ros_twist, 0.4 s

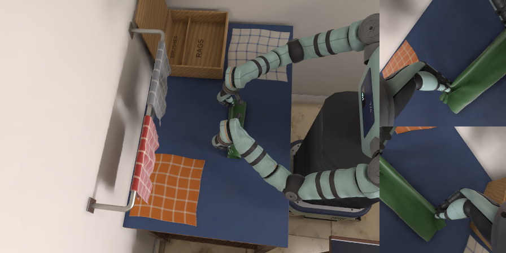R 534 -100 48, -42 0 -91, 91 1 -42, 0, tips 14 33 106, 19 42 106, 5 40 107. L 536 82 49, -42 0 -91, -91 0 42, 0, tips 13 -33 106, 22 -40 105, 3 -40 105. Base. Camera 506 538 1364, 13 -37 -92, -99 -12 -9

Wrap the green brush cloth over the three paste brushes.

right_twist: {linear: {x: 0.005, y: 0.001, z: -0.007}, angular: {x: 0.00, y: 0.02, z: 0.00}}
right_gripper: {position: 0.000}
right_thumb: {thumb_x: 0.000, thumb_y: 0.000, thumb_z: 0.000}
right_index: {index_x: 0.000, index_y: 0.000, index_z: 0.000}
right_middle: {middle_x: 0.000, middle_y: 0.000, middle_z: 0.000}
left_twist: {linear: {x: 0.005, y: 0.000, z: -0.005}, angular: {x: 0.00, y: 0.02, z: 0.00}}
left_gripper: {position: 0.000}
left_thumb: {thumb_x: 0.000, thumb_y: 0.000, thumb_z: 0.000}
left_index: {index_x: 0.000, index_y: 0.000, index_z: 0.000}
left_middle: {middle_x: 0.000, middle_y: 0.000, middle_z: 0.000}
cmd_vel: {linear: {x: 0.000, y: 0.000}, angular: {z: 0.000}}
